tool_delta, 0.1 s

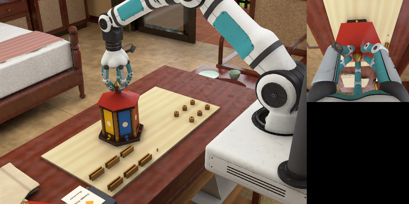R -164 638 1295, 0 100 -1, -8 -1 -100, 36, tips 0 -26 146, 24 -8 147, 15 21 146, -15 21 147, -25 -8 146. Base. Camera 875, -2 49 87, 100 4 0

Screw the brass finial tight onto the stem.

R500500500500500450500t500500500i500500500m500500500r500501500l500500500 B500500500
